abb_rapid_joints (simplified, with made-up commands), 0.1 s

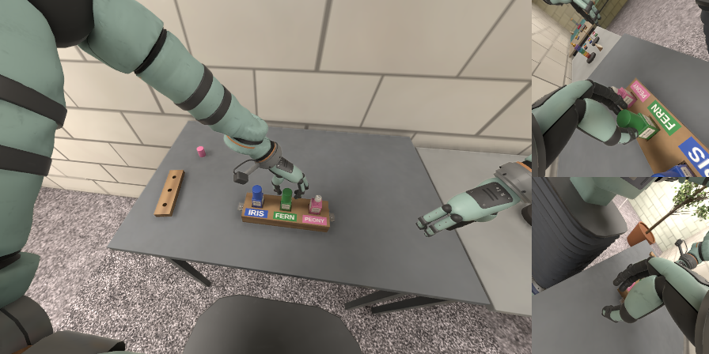R joints 78 104 -77 123 160 -77 -60, 327 -290 172, 0 1 -100, -25 97 1, 34, tips 12 16 105, 20 62 105, 5 63 105. L joints 130 33 -138 107 -138 -21 -107, 418 -2 104, 0 0 -100, 1 100 0, 32, tips 12 -17 104, 20 -62 105, 5 -62 105. Torso joints 256. Base. Head 8 45. Camera 130 9 526, 62 10 -78, 14 -99 -2
T_ROB_R: MoveAbsJ [77.7,104.0,-76.6,123.3,159.9,-77.1,-59.6], v10, fine, tool0;
T_ROB_R: g_MoveTo 34.3;
T_ROB_R: Set_thumb [12.3,15.7,104.5];
T_ROB_R: Set_index [20.0,62.4,105.4];
T_ROB_R: Set_middle [5.5,62.8,105.2];
T_ROB_L: MoveAbsJ [130.0,32.7,-137.6,106.7,-138.4,-20.9,-106.6], v10, fine, tool0;
T_ROB_L: g_MoveTo 32.0;
T_ROB_L: Set_thumb [12.3,-17.2,104.4];
T_ROB_L: Set_index [19.8,-61.8,105.1];
T_ROB_L: Set_middle [4.9,-61.7,104.9];
Set_torso [255.9];
Set_base [0.0,0.0,0.0];
Set_head [7.9,45.1];

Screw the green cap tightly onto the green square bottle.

T_ROB_R: MoveAbsJ [77.7,103.9,-76.6,123.3,159.8,-77.1,-59.5], v10, fine, tool0;
T_ROB_R: Set_thumb [12.4,15.8,104.6];
T_ROB_R: Set_middle [5.4,62.5,105.1];
T_ROB_L: MoveAbsJ [127.9,37.5,-131.8,113.9,-134.7,0.6,-108.8], v300, fine, tool0;
T_ROB_L: g_MoveTo 23.2;
T_ROB_L: Set_thumb [12.3,-23.2,104.4];
T_ROB_L: Set_index [19.8,-57.8,105.1];
T_ROB_L: Set_middle [4.9,-57.7,104.9];
